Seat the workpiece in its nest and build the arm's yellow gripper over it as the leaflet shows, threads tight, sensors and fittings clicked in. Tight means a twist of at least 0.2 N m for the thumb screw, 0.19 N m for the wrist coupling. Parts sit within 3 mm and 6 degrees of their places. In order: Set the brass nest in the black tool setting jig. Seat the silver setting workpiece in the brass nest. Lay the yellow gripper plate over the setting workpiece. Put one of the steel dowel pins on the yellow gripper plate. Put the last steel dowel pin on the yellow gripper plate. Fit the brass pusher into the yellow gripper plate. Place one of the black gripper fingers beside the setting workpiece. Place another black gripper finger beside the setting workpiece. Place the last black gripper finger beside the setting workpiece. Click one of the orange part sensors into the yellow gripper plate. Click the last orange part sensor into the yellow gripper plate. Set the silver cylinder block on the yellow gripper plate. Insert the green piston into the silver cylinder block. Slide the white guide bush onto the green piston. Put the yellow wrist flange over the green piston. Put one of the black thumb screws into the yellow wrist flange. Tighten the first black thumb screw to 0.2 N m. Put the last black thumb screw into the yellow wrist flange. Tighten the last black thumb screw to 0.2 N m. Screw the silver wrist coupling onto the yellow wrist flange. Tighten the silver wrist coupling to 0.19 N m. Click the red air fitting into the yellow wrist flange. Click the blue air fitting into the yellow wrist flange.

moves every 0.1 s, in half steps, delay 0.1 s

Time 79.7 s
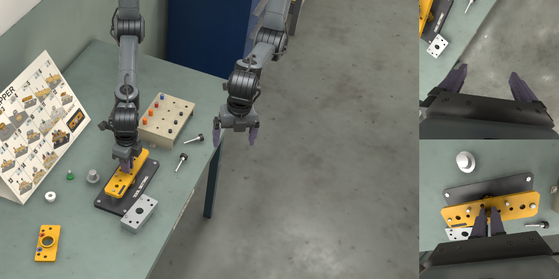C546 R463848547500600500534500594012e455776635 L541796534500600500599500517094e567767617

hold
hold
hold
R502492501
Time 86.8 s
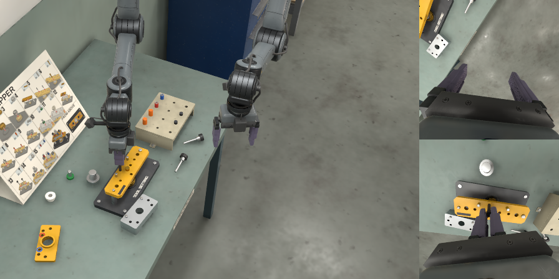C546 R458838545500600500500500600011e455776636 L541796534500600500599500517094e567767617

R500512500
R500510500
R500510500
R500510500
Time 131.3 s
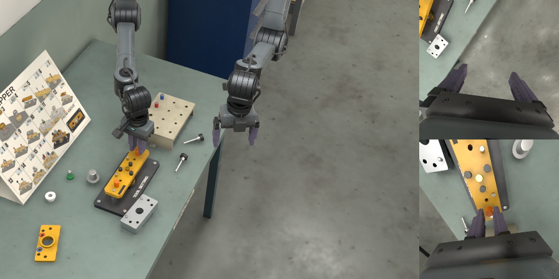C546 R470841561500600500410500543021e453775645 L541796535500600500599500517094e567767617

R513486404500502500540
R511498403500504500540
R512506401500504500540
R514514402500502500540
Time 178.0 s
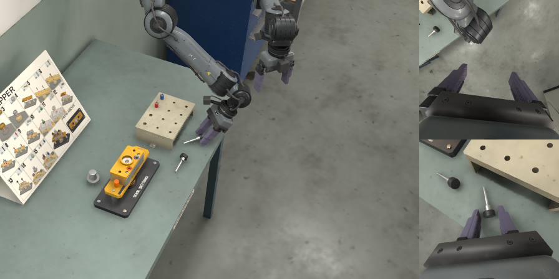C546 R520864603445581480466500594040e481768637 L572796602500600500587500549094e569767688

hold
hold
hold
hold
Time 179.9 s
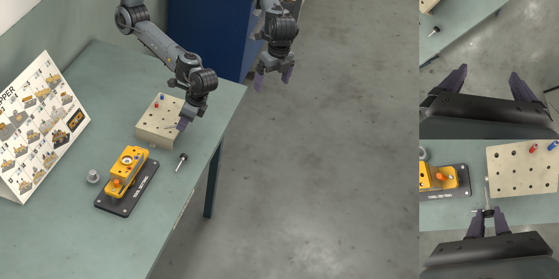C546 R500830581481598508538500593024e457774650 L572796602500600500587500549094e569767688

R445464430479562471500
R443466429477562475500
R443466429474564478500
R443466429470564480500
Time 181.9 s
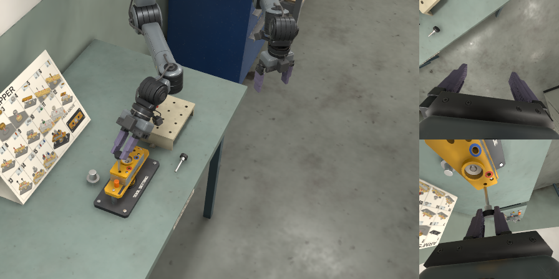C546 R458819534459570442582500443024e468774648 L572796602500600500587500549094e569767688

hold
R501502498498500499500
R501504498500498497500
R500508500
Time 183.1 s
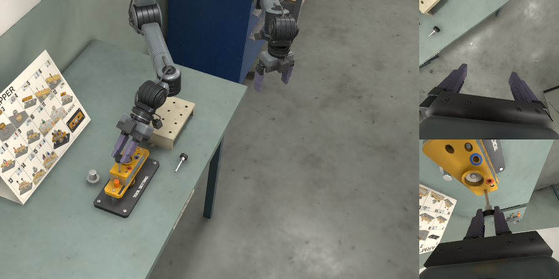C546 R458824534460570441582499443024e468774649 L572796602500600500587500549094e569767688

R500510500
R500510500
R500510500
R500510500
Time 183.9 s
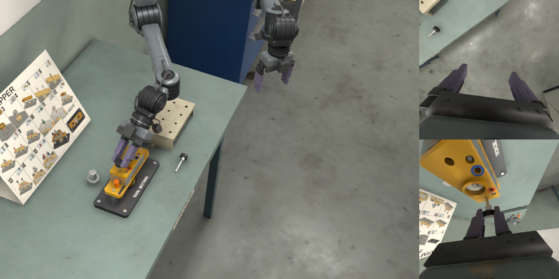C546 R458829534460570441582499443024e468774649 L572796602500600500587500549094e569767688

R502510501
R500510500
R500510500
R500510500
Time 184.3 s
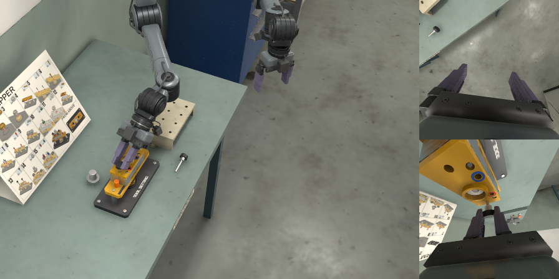C546 R458831534460570441582499443024e468774649 L572796602500600500587500549094e569767688

R500510500
hold
R500504500
hold
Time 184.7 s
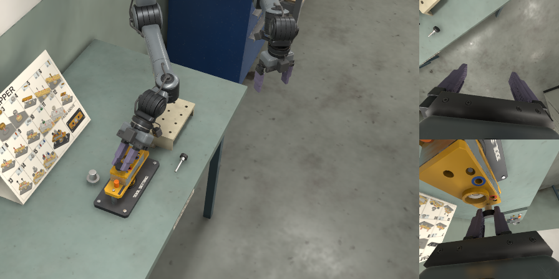C546 R458832534460570441582499443024e468774649 L572796602500600500587500549094e569767688

hold
R500500500
hold
hold
hold
R500500500500500500515
R500500500500500500512
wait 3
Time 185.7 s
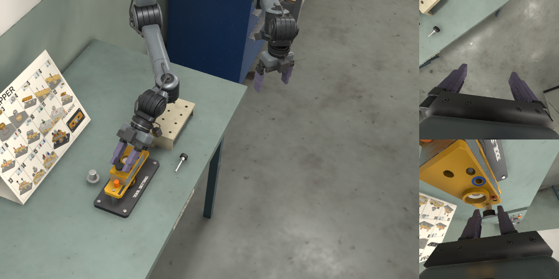C546 R458832534460570441582499443039e468774649 L572796602500600500587500549094e569767688

hold
R500500500504498498500
R500502500512496491500
R501504498525492484500
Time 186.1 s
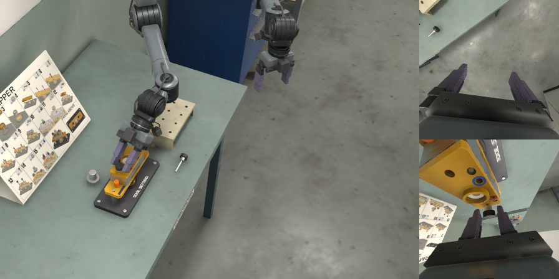C546 R458832534463574443583499445036e468774648 L572796602500600500587500549094e569767688

R501504498538484476500
R500502500549480472500
R499500502553480473500
R502498501552482474500
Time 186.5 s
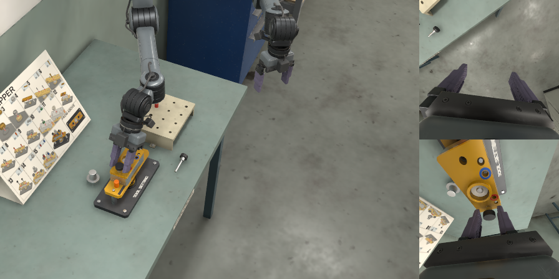C546 R459833534485594469590500456036e466771638 L572796602500600500587500549094e569767688

R502498501546484480500
R500500503537488485500
R500500503526492489500
R500500500516494492500
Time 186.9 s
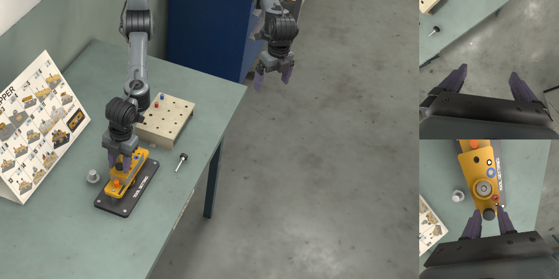C546 R459833535498600496594500465036e464765624 L572796602500600500587500549094e569767688

R500500500508498496500
R500500500503500500500
hold
R500500500
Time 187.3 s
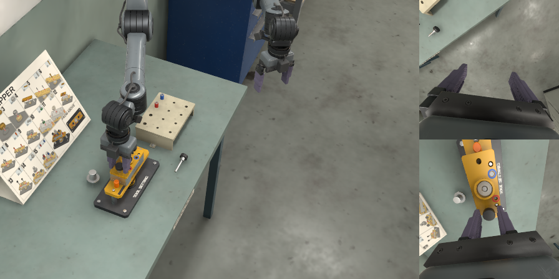C546 R459833535500600500594500466036e463763622 L572796602500600500587500549094e569767688

R500500500500500500464
hold
hold
hold
hold
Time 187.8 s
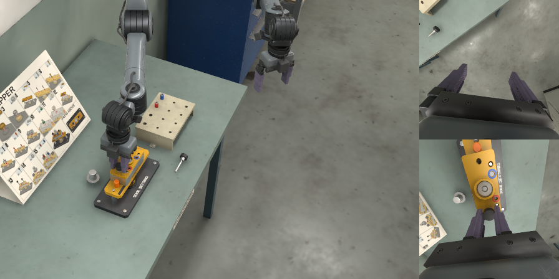C546 R459833535500600500594500466024e463763622 L572796602500600500587500549094e569767688

hold
R500500500500512500500
R500500500500546500500
R500500500500572500500
R500500500500580500500
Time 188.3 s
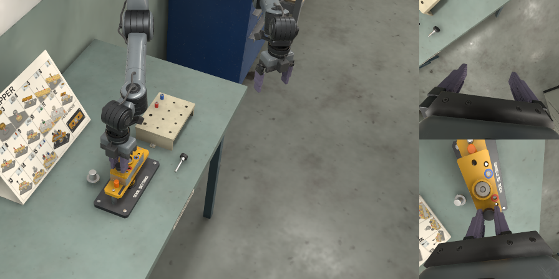C546 R459833535500600500584500445024e465762620 L572796602500600500587500549094e569767688

R500500500500582500500
R500500500500580500500
R500500500500580500500
R500500500500582500500
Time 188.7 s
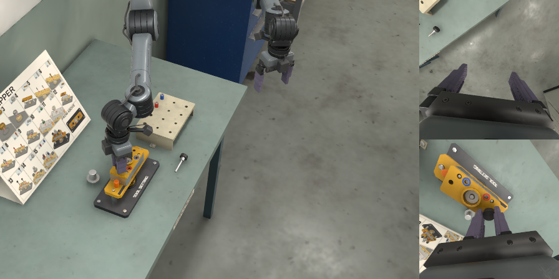C546 R459833535500600500536500407024e470759616 L572796602500600500587500549094e569767688

R500500500500568500500
R500500500500536500500
hold
hold
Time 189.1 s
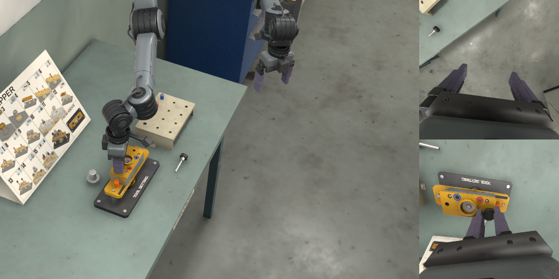C546 R459833535500600500496500400024e472756613 L572796602500600500587500549094e569767688

R501500498500498500514
R501500498500498500510
R500500500500500500500
hold
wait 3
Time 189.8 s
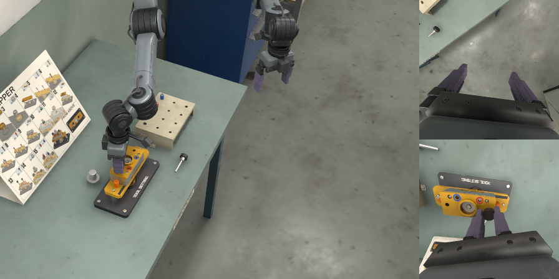C546 R459833535500600500497500400024e472756613 L572796602500600500587500549094e569767688

hold
R500500500500498500500
R500500500500466500500
R498500499500426500500
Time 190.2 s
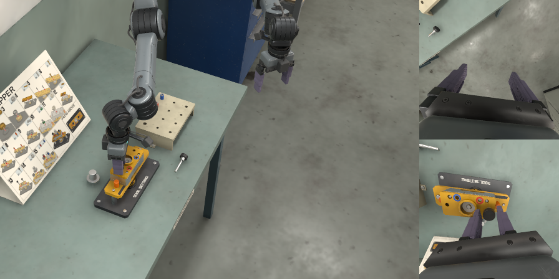C546 R459833535500600500501500400034e472757614 L572796602500600500587500549094e569767688

R500500500500406500500
R500500500500400500500
R500500500500400500500
R500500500500402500500
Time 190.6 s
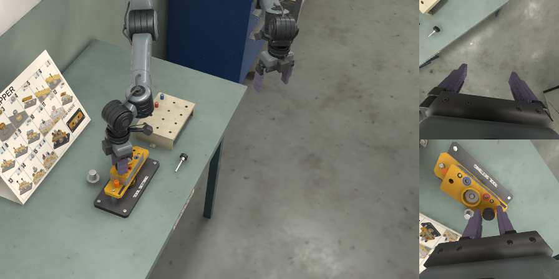C546 R459833535500600500567500426034e466762619 L572796602500600500587500549094e569767688

R500500500500400500500
R500500500500400500500
R500500500500402500500
R500500500500402497500
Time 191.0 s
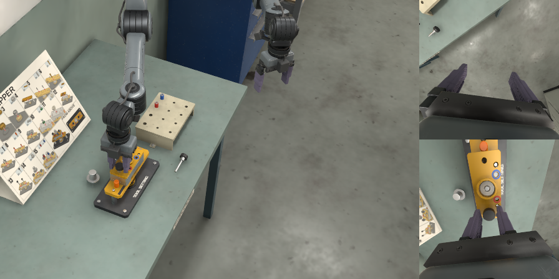C546 R459833535499600500600501495034e461764623 L572796602500600500587500549094e569767688

R500500500500402497500
R498500499500402500500
R498500499500402500500
R500500500500402500500
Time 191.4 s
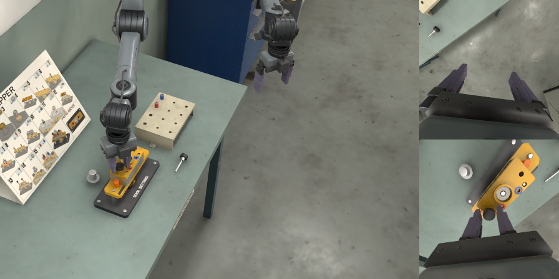C546 R459833535500600500575500566034e458765624 L572796602500600500587500549094e569767688

R500500500500400500500
R500500500500400500500
R501500498501402498500
R500500500501402498500
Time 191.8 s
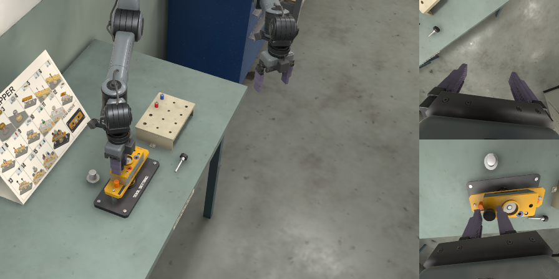C546 R459833535499600500508500600034e454764623 L572796602500600500587500549094e569767688

R500500500498402499500
R500502500500402500500
R500500500501402498500
R500498500501404498500e482486481
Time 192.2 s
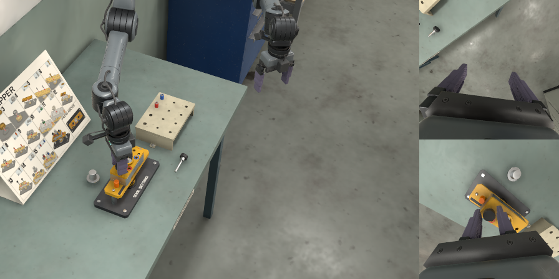C546 R459833535499600500436500577034e449761619 L572796602500600500587500549094e569767688

R500500500500436500500
R502500501500476500500
hold
R500500500500500500466
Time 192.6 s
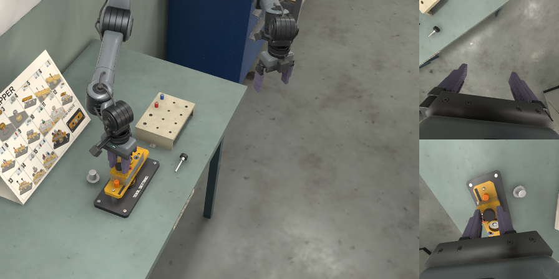C546 R459833535500600500412500547034e448760617 L572796602500600500587500549094e569767688

hold
hold
hold
hold
hold
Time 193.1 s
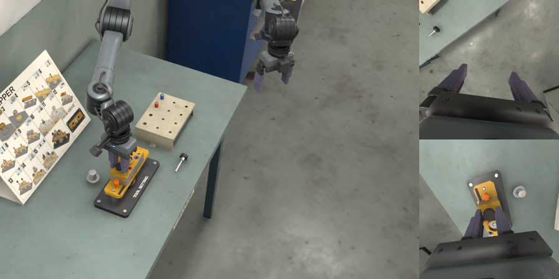C546 R459833535500600500412500547025e448760617 L572796602500600500587500549094e569767688

R500500500500504500500
R500500500500536500500
R500500500500576500500
R500500500500596500500
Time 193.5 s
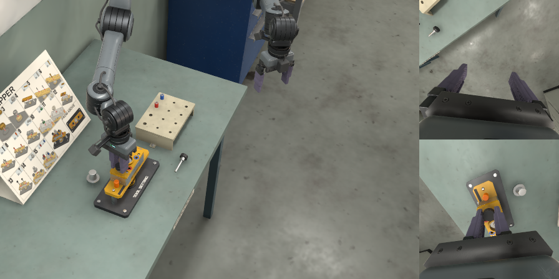C546 R459833535500600500423500563024e450762619 L572796602500600500587500549094e569767688

R500500500500600500500
R500500500500600500500
R500500500500600500500
R500500500498598499500
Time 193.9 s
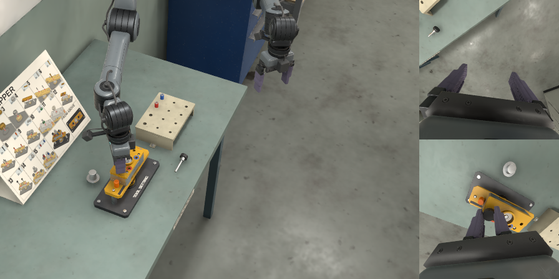C546 R459833535499600500489500599024e454764623 L572796602500600500587500549094e569767688

R501500498498600499500
R501500498500600500500
R501500498500598500500
R500500500498598499500
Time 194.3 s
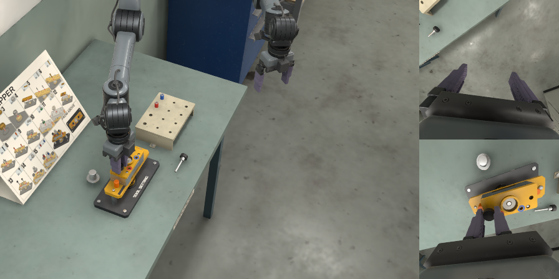C546 R459833535500600500561500579024e457765624 L572796602500600500587500549094e569767688

R498500499498600499500
R501500498500600500500
R501500498500598500500e521492489
R498500499500598500500
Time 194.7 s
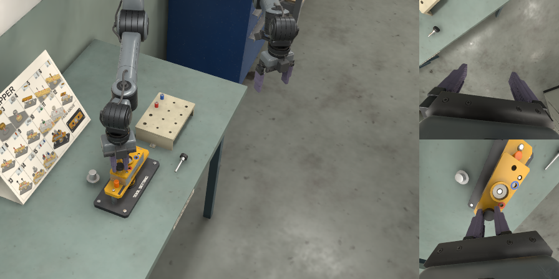C546 R459833535500600500599500513024e461765623 L572796602500600500587500549094e569767688

R500500497500598500500
R498500499500598500500
R500500497500598500500
R498500499500600500500
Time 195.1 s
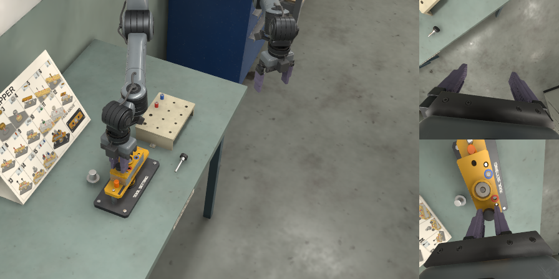C546 R459833535500600500580500441024e466762619 L572796602500600500587500549094e569767688

R498500499500600500500
R498500499500598500500
R498500499499596502500
R498500499499564502500
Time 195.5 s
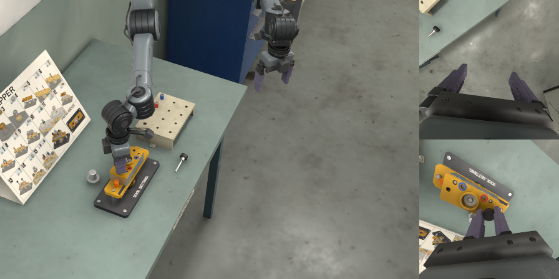C546 R459833535500600500516500401024e471757614 L572796602500600500587500549094e569767688

R498500499500522500500
hold
R498500499500500500500
R498500499500500500514
R498500499500500500510
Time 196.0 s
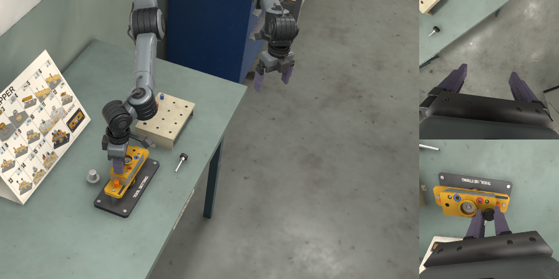C546 R459833535500600500496500400024e472756613 L572796602500600500587500549094e569767688

hold
hold
hold
hold
R502500501500496500500
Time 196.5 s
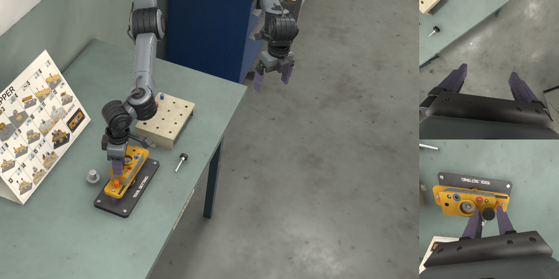C546 R459833535500600500496500400034e472756613 L572796602500600500587500549094e569767688

R500500500500464500500
R500500500500424500500
R500500500500406500500
R502500501500402500500
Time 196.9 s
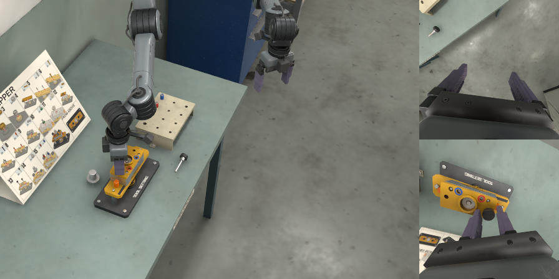C546 R459833535500600500535500406034e469759616 L572796602500600500587500549094e569767688

R500500500498400499500
R500502500498400499500
R500500500500402500500
R500500500500402500500
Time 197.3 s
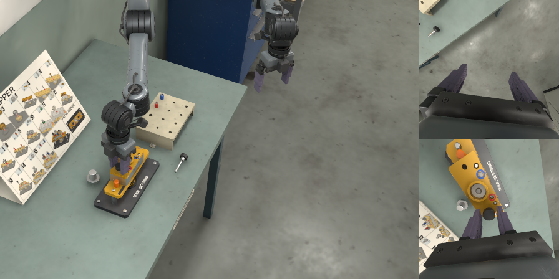C546 R459833535500600500590500457034e463763622 L572796602500600500587500549094e569767688

R500500500500402500500
R500500500500402500500
R500500500501402498500
R500500500500402497500
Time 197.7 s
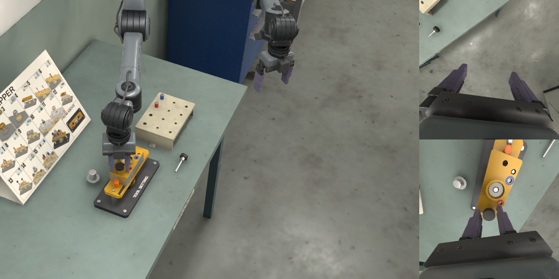C546 R459833535499600500595501533034e459765624 L572796602500600500587500549094e569767688

R500500500498400499500
R500502500500402500500
R500500497500402500500
R500498497500402500500
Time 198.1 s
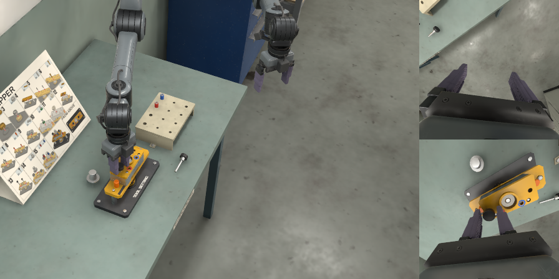C546 R459833535500600500545500589034e456765624 L572796602500600500587500549094e569767688

R500500500500402500500
R500500500501400498500
R500500500501400498500
R500500500500402500500
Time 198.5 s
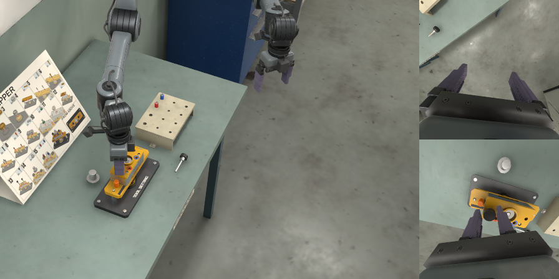C546 R459833535500600500469500595034e452763621 L572796602500600500587500549094e569767688

R500500503500402500500e484488485
R500500500501404498500
R501500498501436498500
R498498499500476500500
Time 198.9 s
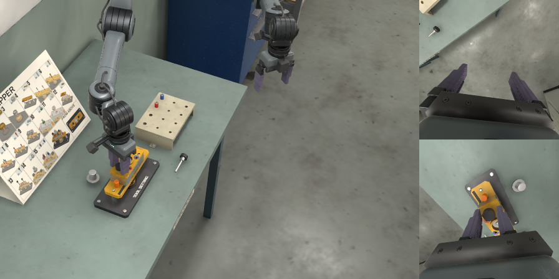C546 R459833535500600500414499551034e448760617 L572796602500600500587500549094e569767688

hold
R499502502500502500466
hold
R500500500
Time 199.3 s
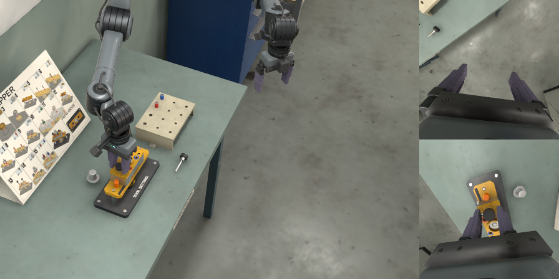C546 R459833535500600500412500547034e448760617 L572796602500600500587500549094e569767688

hold
hold
hold
R500500500501502498500
R500500500500534500500
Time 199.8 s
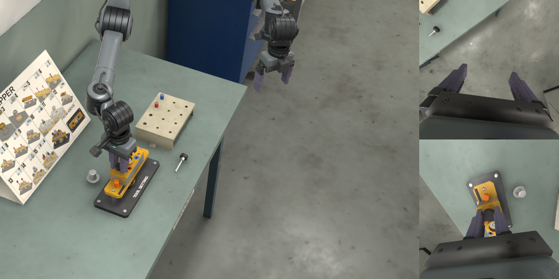C546 R459833535500600500412500547024e448760617 L572796602500600500587500549094e569767688

R500500500500576500500
R500500500498596499500
R500500500498600499500
R501500498500600500500
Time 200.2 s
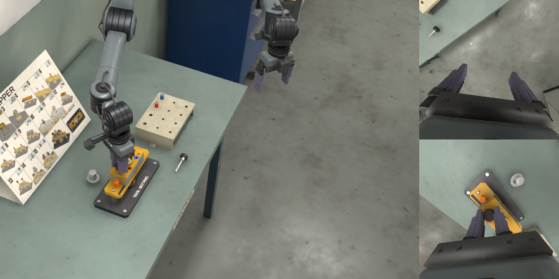C546 R459833535500600500443500582024e451762620 L572796602500600500587500549094e569767688

R501500498500600500500
R501500498498600499500
R501500498498600499500
R501500498498600499500
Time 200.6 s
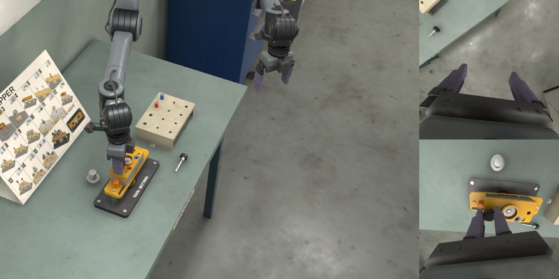C546 R459833535500600500527500596024e456765624 L572796602500600500587500549094e569767688

R501500498498600499500
R501500498500600500500
R501500498500600500500
R500500497500598500500
